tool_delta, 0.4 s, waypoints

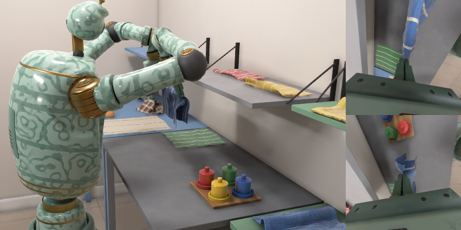R 30 308 1439, 28 95 10, -90 30 -32, 2. L -27 307 1600, 30 95 11, -89 32 -32, 2. Base. Camera 1408, 0 26 97, 100 -1 0

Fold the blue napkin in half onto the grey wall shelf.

R500488465500500500498 L500488465500500500499 B500500500
